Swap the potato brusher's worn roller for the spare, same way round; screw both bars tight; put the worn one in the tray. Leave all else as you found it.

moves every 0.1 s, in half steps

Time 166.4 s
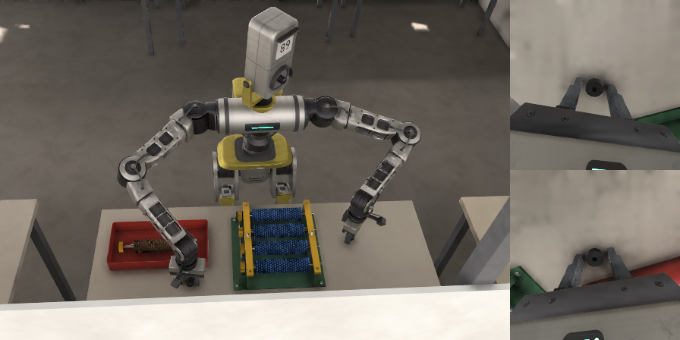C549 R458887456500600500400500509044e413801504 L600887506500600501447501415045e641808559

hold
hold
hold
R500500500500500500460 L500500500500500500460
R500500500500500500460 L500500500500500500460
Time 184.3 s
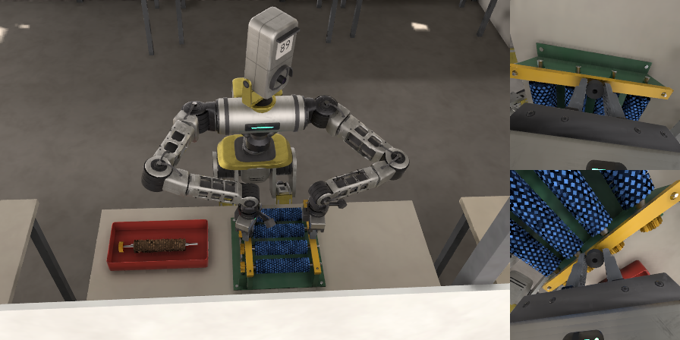C549 R506862489500600500461500408028e436789493 L561862493500600500500500400029e625809527

R500500500500508500500 L499500502500508500500
R500500500500548500500 L499500502500546500500
R500500500500588500500 L499500502502588501500
R500500500500608500500 L499500502500610500500
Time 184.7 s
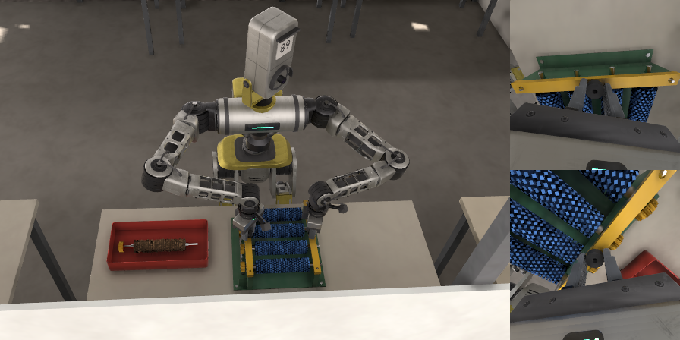C549 R506862489500600500433500426028e436789493 L561862493500600500468500405029e625808527

R500500500500612500500 L499500502500614500500
R500500500500614500500e500496500 L501500503501616498500e503488499
R498500499500614500500 L501500503501616498500
R498500499500614500500 L501500504501614498500
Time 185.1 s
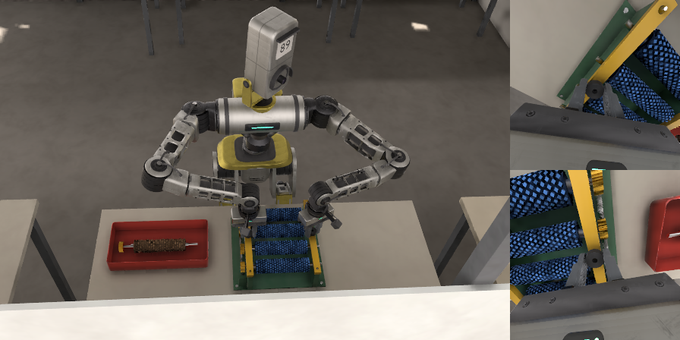C549 R506862489500600500400500500028e436789493 L561862493500600499408500460029e625807527

R498500499500614500500 L501500504503614499500
R498500499500612500500e500496500 L502500505503614499500e501490498
R498500499500612500500 L502500505501614498500
R498500499500614500500 L503500503501614498500
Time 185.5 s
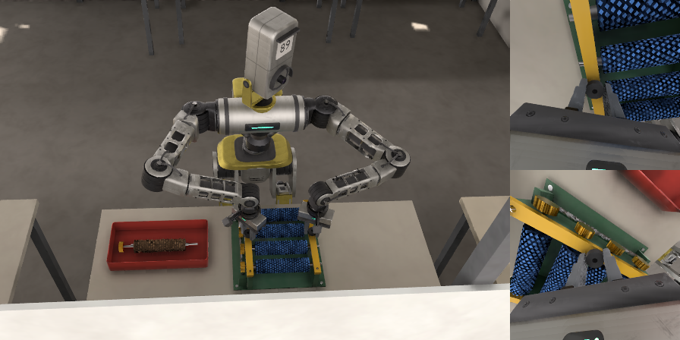C549 R506862489500600500432500574028e436789493 L560862493499600500409500541029e625805526

R498500499500614500500 L505500504501616498500
R496500501500614500500 L505500504501616498500e504490501
R496500501500614500500e497494501 L505500504501614498500
R496500501499612502500 L506500502499614497500
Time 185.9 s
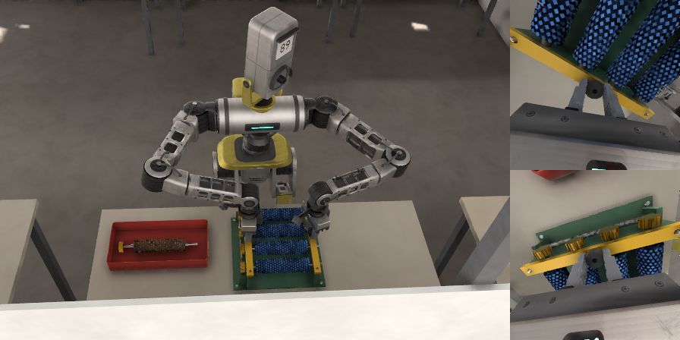C549 R506862489501600500510500600028e436789493 L560862493499600500470500595029e625804526

R497500501501612503500 L506500502499614497500
R497500501502614501500 L506502502499614497500
R497500501502614501500e502496501 L506502502498614499500
R497500501502614501500 L506502500498614499500
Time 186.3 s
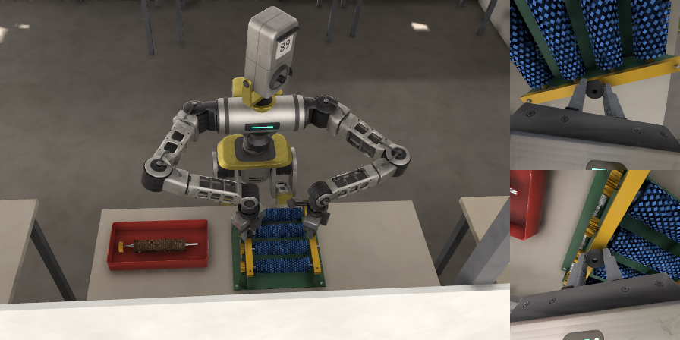C549 R506862489501600500580500560028e436788493 L560862493499600500550500586029e625803526

R497500503502614501500 L504502499498614499500e502490501
R497500503502612501500 L504502499498614499500
R497500503502612501500 L504502499498614499500
R499500502502614501500 L504502499498614499500
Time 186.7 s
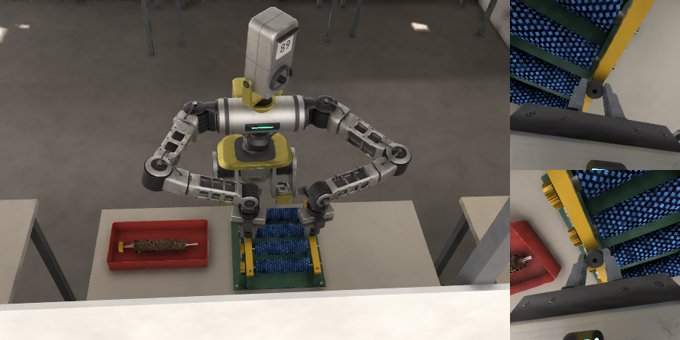C549 R506862489500600499600500491028e436788493 L560862493500600500595500531029e625802526

R499500502502614501500e500496500 L503502499500614500500
R499500502500612500500 L503502499500614500500
R499502502500604500500 L503502499500606500500e502492501
R499500502500566500500 L503502499500568500500
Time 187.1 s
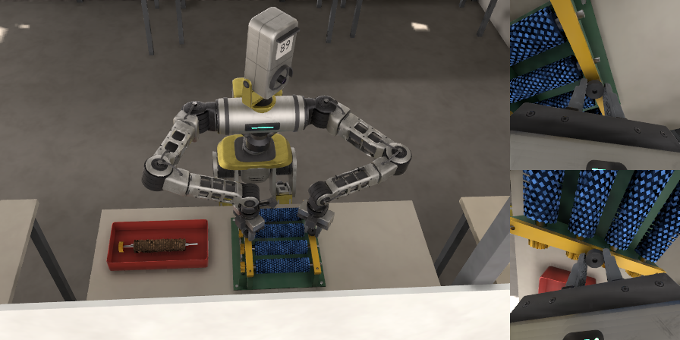C549 R506862489500600500553500415028e436788493 L561862493500600500582500443029e625801526

R499500502500526500500 L501502498500526500500
hold
hold
R499500502500498500511 L500500500500500500510
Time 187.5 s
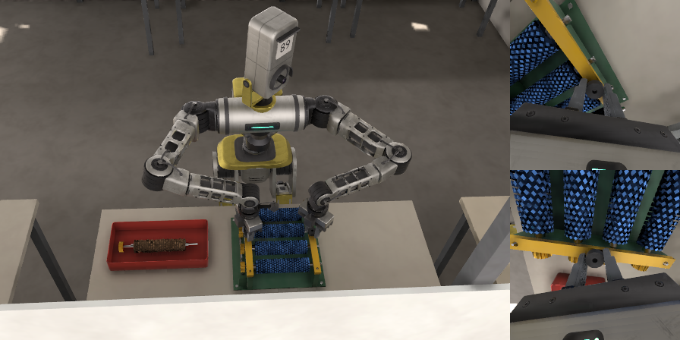C549 R506862489500600500543500410028e436788493 L561862493500600500575500434029e625800526

hold
hold
hold
R500500500501492498500 L501500498500492500500
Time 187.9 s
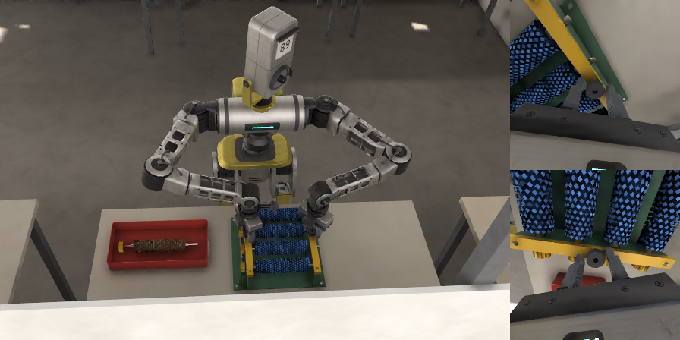C549 R505862489500600500543500410039e436788493 L561862493500600500575500434039e625800526

R500500500500454500500 L501500498500454500500
R500500500500412500500 L500500500500412500500
R503500499500392500500 L502502501500392500500e503502503
R500500500500388500500 L500500500500388500500
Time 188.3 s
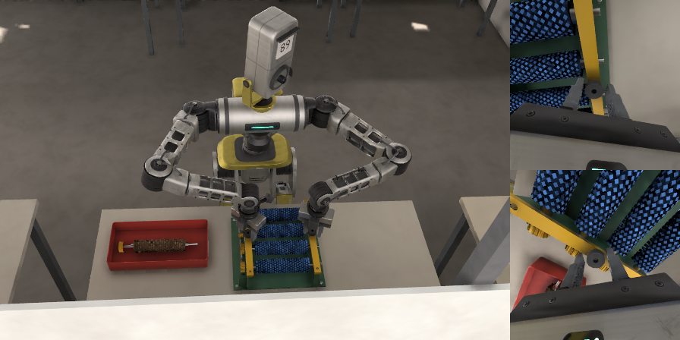C549 R506862489500600500583500445039e436788493 L561862493500600500598500482039e625801526

R500500500500386500500 L500498500500386500500
R500500500500386500500e502496501 L500500500500386500500
R500500500500388500500 L500500500500388500500e500502500
R500500500500388500500 L500500500500388500500
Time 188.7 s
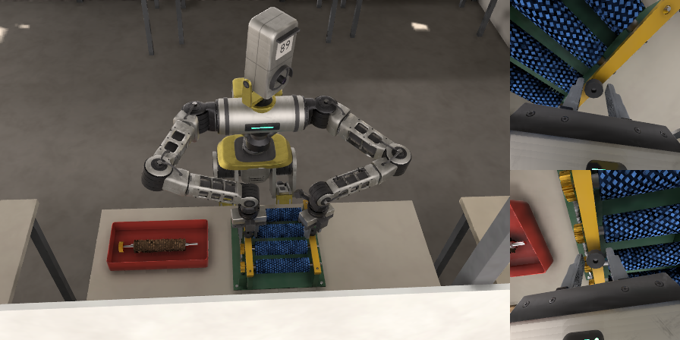C549 R506862489500600500597500525039e436788493 L561862493500600500580500561039e625802526

R500500500500386500500 L498500499500386500500
R500500500500386500500 L499502502500386500500
R500500500500388500500 L500500500500388500500e498504499
R500500500500388500500 L500500500501388498500
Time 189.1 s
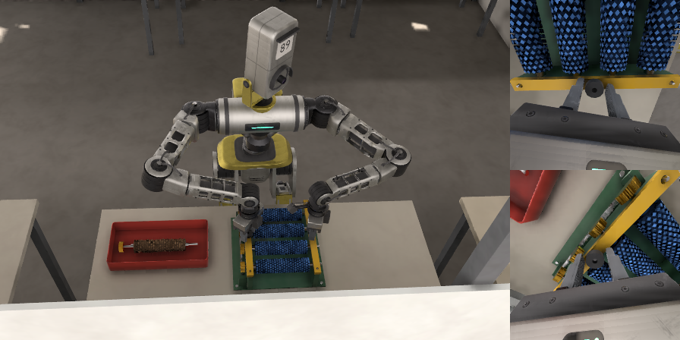C549 R506862489500600500547500588039e436789493 L561862493500600500508500600039e625804526

R500500500500386500500 L500500500500388500500
R500500500500386500500e500498500 L500500500500386500500
R500500500500388500500 L500500500500386500500
R500500500500388500500 L500500500500388500500e500502500
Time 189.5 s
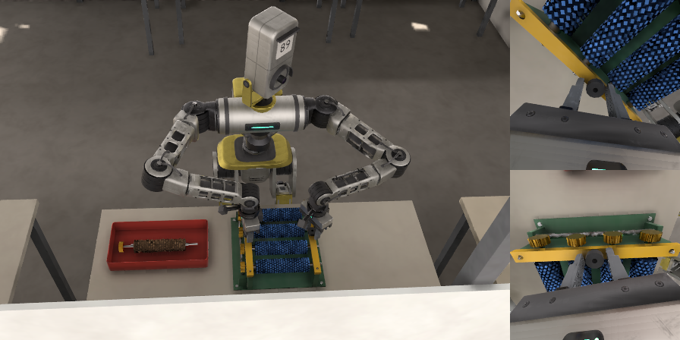C549 R506862489500600500466500594039e436789493 L561862493500600500432500573039e625805526

R498502499500388500500 L500500500500388500500
R500500500500386500500e500496500 L500500500500386500500
R500500500500386500500 L500500500500386500500
R500500500500388500500 L500500500500388500500
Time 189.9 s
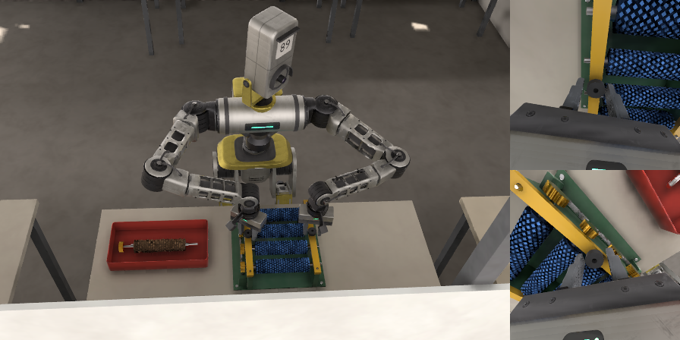C549 R506862489500600500407500537039e436789493 L561862493500600500400500498039e625806526

R500500500500388500500 L500500500499388502500e501504503
R500500500500386500500 L500500500499386502500
R500500500500386500500 L500500500500386500500
R500500500500388500500e500498500 L500500500500388500500
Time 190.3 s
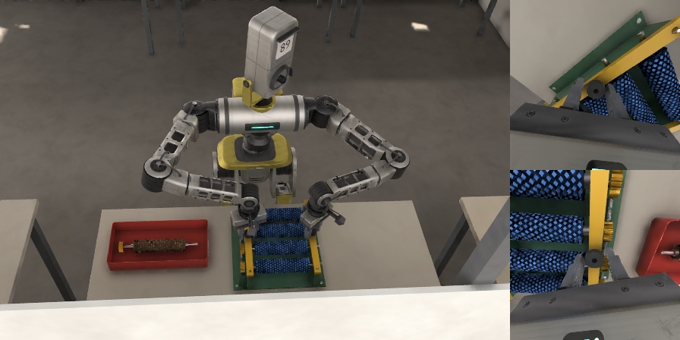C549 R506862489500600500410500456039e435790493 L561862493500600500434500425039e625808527

R500500500500388500500 L500500500500388500500
R500500500500394500500 L500500500500394500500
R500500500499434502500 L500500500500434500500e502500501
R500500500500476500500 L500500500500476500500
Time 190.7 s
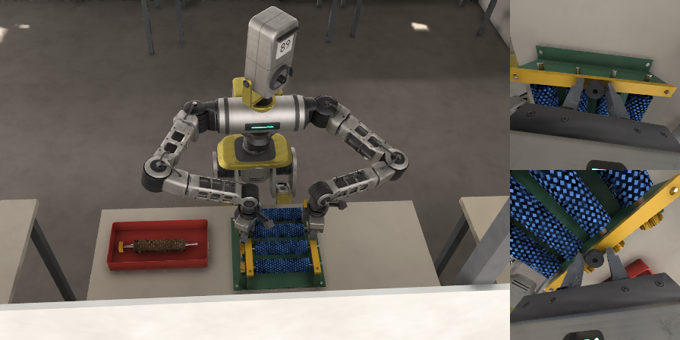C549 R505862489500600500459500409039e436790493 L561862493500600500498500400039e625809527

R500500500500496500500
L500500500500500500500
R500500500500500500461 L500500500500500500461
hold
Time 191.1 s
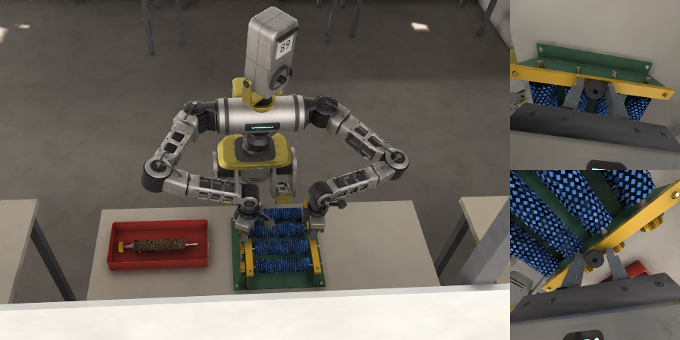C549 R505862489500600500461500408039e436790493 L561862493500600500500500400030e625809527

hold
hold
R500500500500508500500 L499500502500508500500
R500500500500546500500 L499500502500546500500
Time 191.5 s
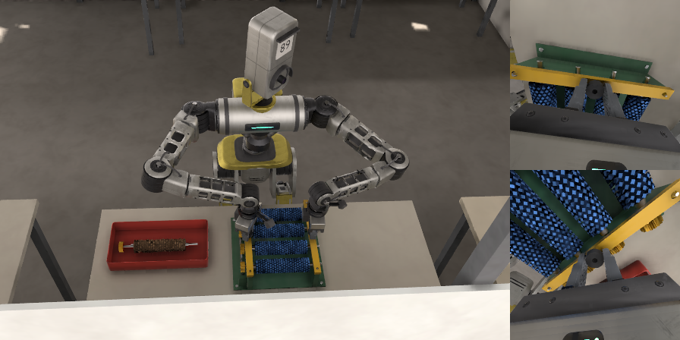C549 R505862489500600500459500409028e436790493 L561862493500600500498500400029e625809527

R500500500500588500500e500496500 L499500502500588500500
R500500500500610500500 L499500502500610500500
R500500500500614500500 L499500502500614500500
R500500500500612500500e500498500 L501500503500616500500
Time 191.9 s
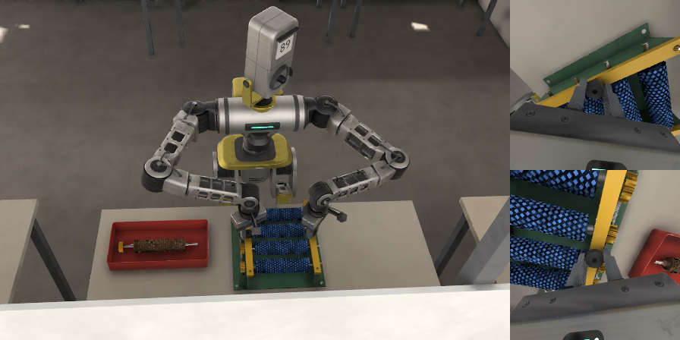C549 R506862490500600500409500459028e436789493 L561862493500600500433500426029e625808527

R498500499500612500500 L501500504500616500500
R498500499500614500500 L501500504500614500500
R498500499500614500500e500496500 L501500504500614500500e503488499
R498500499500614500500 L502500505501614498500
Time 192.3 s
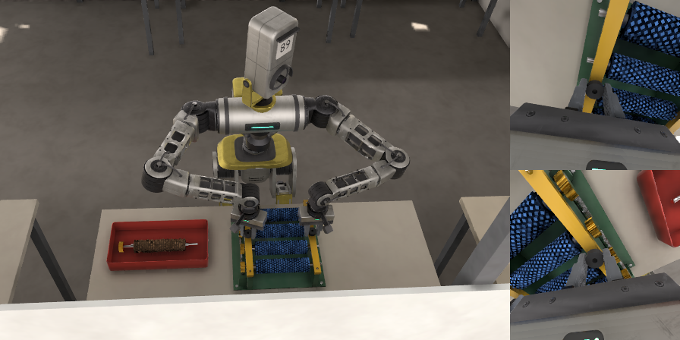C549 R506862490500600500408500540028e436789493 L561862492500600500400500501029e625806526

R498500499500614500500 L502500505501614498500
R496500499500614500500 L502500505501616498500
R496500499500612500500 L505500504501616498500
R496500501500612500500e499494502 L505500504501614498500e502488501
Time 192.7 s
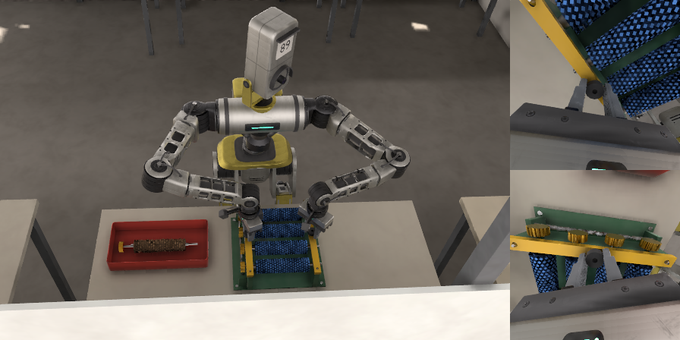C549 R506862489501600500468500595028e436789493 L560862493499600500434500575029e625805526

R496500501499614502500 L505500504501614498500
R496500501499614502500 L506500502501614498500
R496500501501614503500 L506500502499614497500
R496500501502614501500 L506500502498614499500
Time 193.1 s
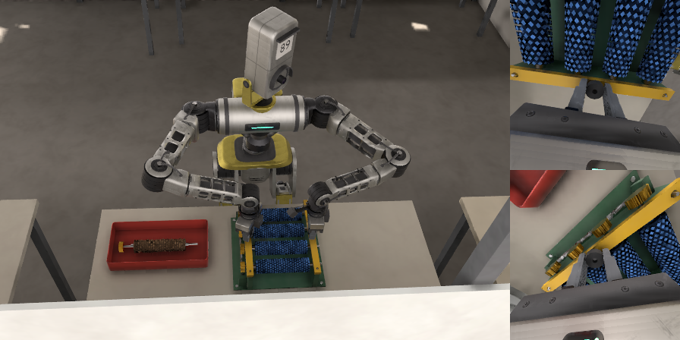C549 R506862489500600500549500587028e436789493 L560862493500600500511500599029e625804526

R497500503500612500500e499496502 L506500502498614499500e501488503
R497500503502612501500 L506500500498614499500
R497500503502614501500 L506500500498614499500
R497500503502614501500 L504500499498614499500
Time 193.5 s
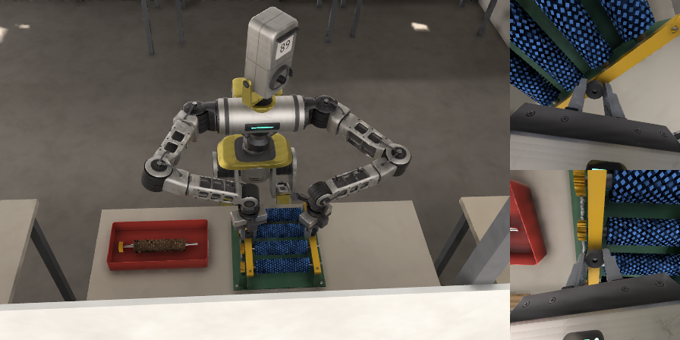C549 R506862489500600499598500522028e436789493 L560862493500600501581500559029e625802526

R497500503502612501500e502494501 L504500499498614499500
R499500504502612501500 L504500499498614499500
R499500504502614501500 L503500499498614499500e502490501
R499500504502614501500 L503500499500614500500
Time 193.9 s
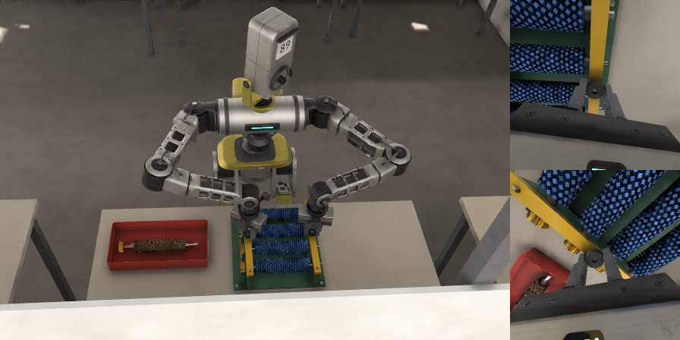C549 R506863489500600500582500442028e436788493 L561862493500600500598500479029e625801526

R499500502500606500500 L503500499500606500500
R499500502500566500500 L503500499500566500500
R499500502500524500500 L501500498500526500500
hold
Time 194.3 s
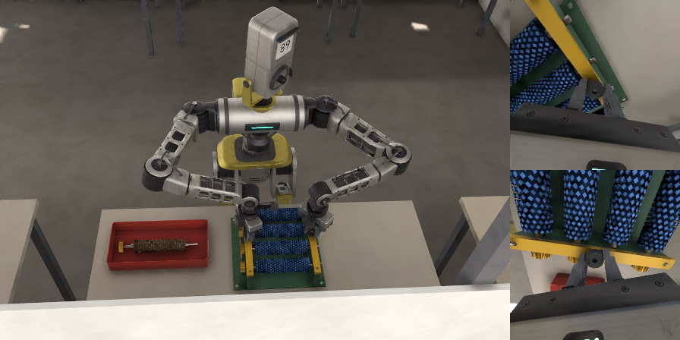C549 R506863489500600500543500410028e436788493 L561862493500600500575500434029e625801526

hold
R499500502500500500511 L500500500499498502510
hold
L500500500
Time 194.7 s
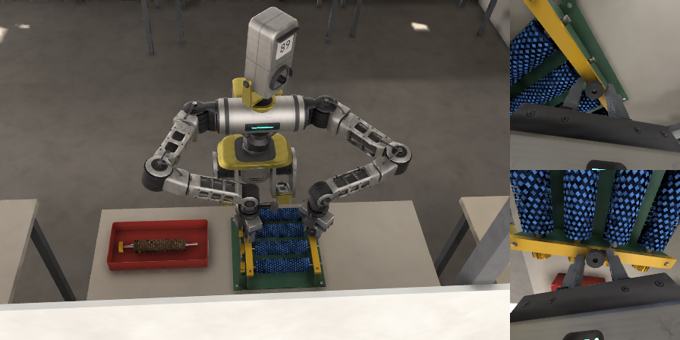C549 R505863489500600500543500410039e436788493 L561862493500600500575500434039e625801526

hold
R500500500501492498500 L500500500500492500500
R500500500500456500500 L500500500500456500500
R502500501500416500500 L500500500500418500500e500498500
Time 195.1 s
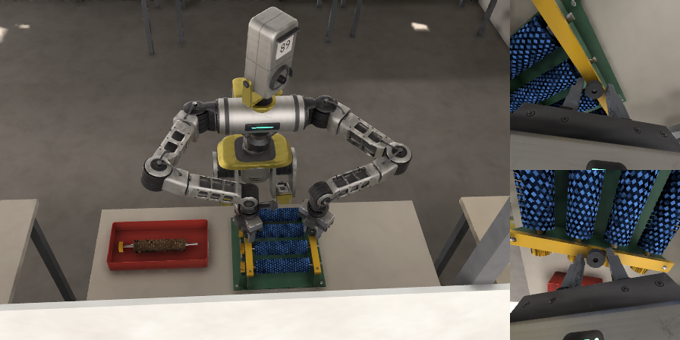C549 R505863489500600500555500416039e436789493 L561862493500600500583500445039e625801526

R502500501500396500500 L500500500500398500500
R500500500500392500500 L500500500500394500500
R498500499500394500500 L500502500500394500500
R500500500500394500500 L500500500500394500500
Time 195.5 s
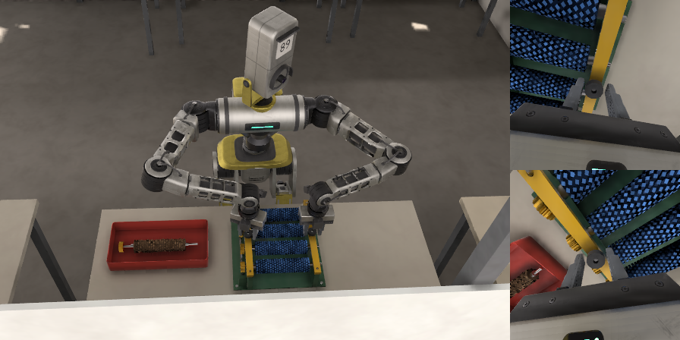C549 R505863489500600500598500479039e436789493 L561862493500600500598500518039e625802526

R500500500500392500500e502494501 L500500500500394500500e500500500
R500500500500392500500 L500500500500394500500
R501498498500394500500 L500498500500394500500
R500500500500394500500 L500500500502394501500
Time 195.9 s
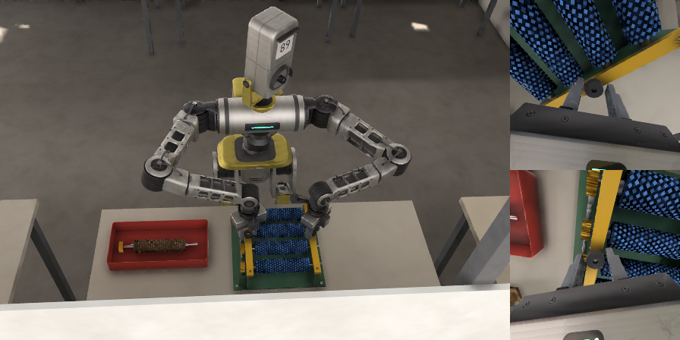C549 R506862489500600500584500554039e436789493 L561862493500600500557500582039e625803526

R500500500500392500500 L500500500500394500500
R500500500500392500500 L500500500500394500500e500500500
R500500500500394500500 L500500500500394500500
R500500500500394500500e500496500 L500500500500394500500
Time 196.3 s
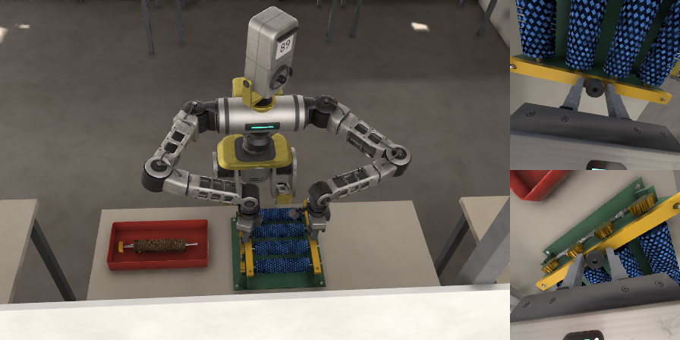C549 R506862489500600500520500598039e436789493 L561862493500600500482500598039e625804526

R500500500500392500500 L500500500502394501500
R500500500500392500500 L500500500500394500500
R500500500500394500500 L500500500500394500500
R500500500500394500500 L499500502500394500500e500502500
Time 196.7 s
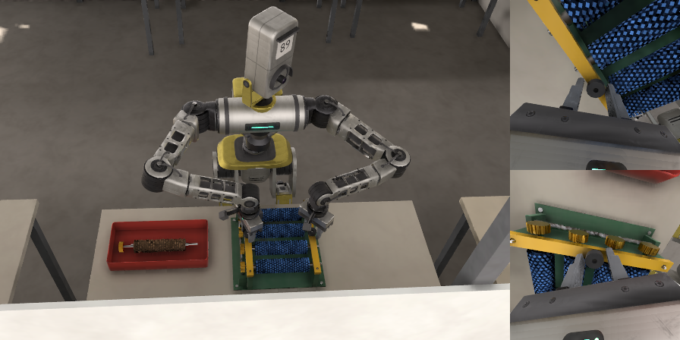C549 R506862489500600500453500588039e436789493 L561862493500600500424500565039e625806527

R500500500500392500500e502492501 L500500500500394500500
R500500500500392500500 L500500500500394500500
R500500500500394500500 L500500500500394500500
R500500500500394500500 L500500500500394500500
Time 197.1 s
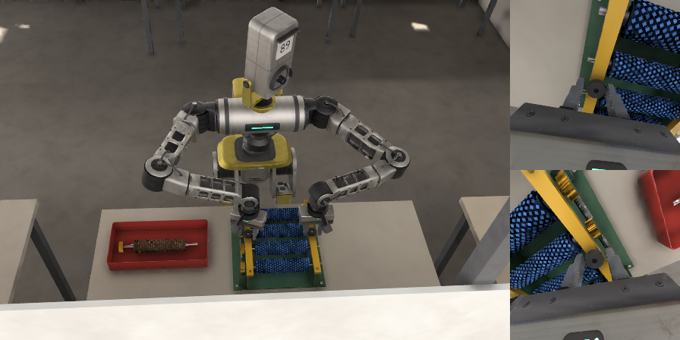C549 R506862489500600500404500528039e436789493 L561862493500600500400500492039e625807527

R500500500500392500500 L500500500500392500500e498502499
R500500500500400500500 L500500500500400500500
R500500500500438500500 L500500500500438500500
R500500500500476500500 L500500500500478500500
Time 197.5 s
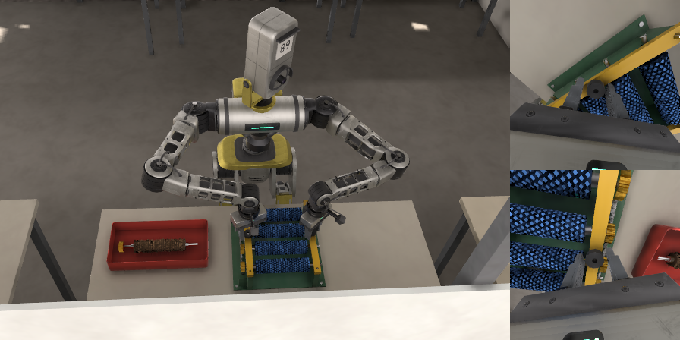C549 R506862489500600500411500455039e436789493 L561862493500600500433500426039e625808527

L500500500500496500500
hold
hold
R500500500500502500461 L500500500500500500461
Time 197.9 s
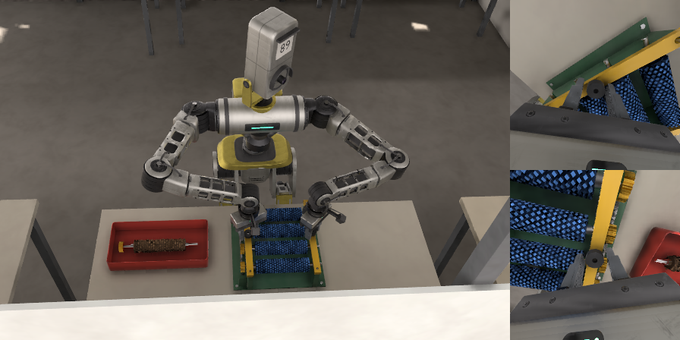C549 R506862489500600500412500453039e436789493 L561862493500600500434500425039e625808527

hold
hold
hold
R498500499500506500500 L502500501500508500500
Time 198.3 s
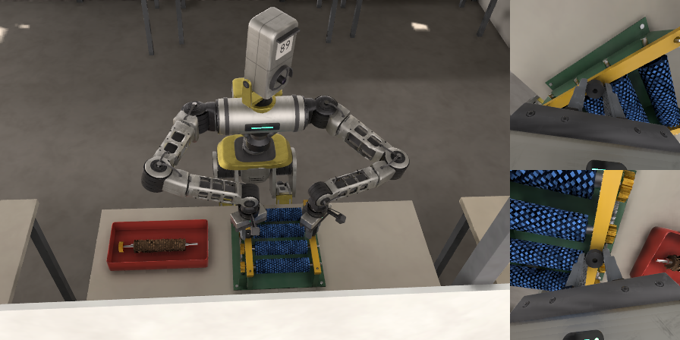C549 R506862489500600500411500454028e436789493 L561862493500600500434500425029e625808527

R498500499500544500500 L502500501500544500500
R498500499500584500500e502492501 L502500501500584500500
R498500499500604500500 L501500503500604500500
R498500499500608500500 L503500503500606500500e502488501
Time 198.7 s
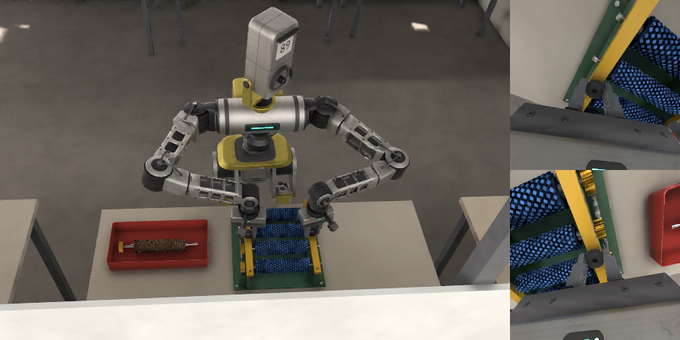C549 R506862489500600500401500511028e436788493 L561862493500600500403500475029e625807526

R498500499500608500500 L503500503500608500500
R498500499500608500500 L503500503500608500500
R498500499500610500500 L504500501500608500500
R498500499500610500500 L504500501500608500500
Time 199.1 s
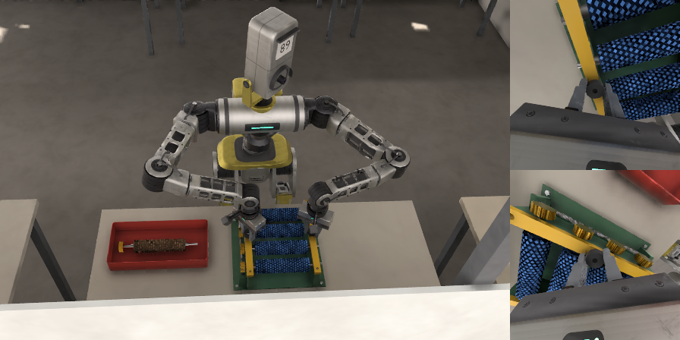C549 R506863489500600500438500579028e436789493 L561862493500600500414500551029e625806526

R498500499500608500500 L504500501500606500500e502488501
R497500501500608500500 L504500501500606500500
R497500501500610500500e497494501 L504500501501608498500
R497500501500610500500 L504500501501608498500
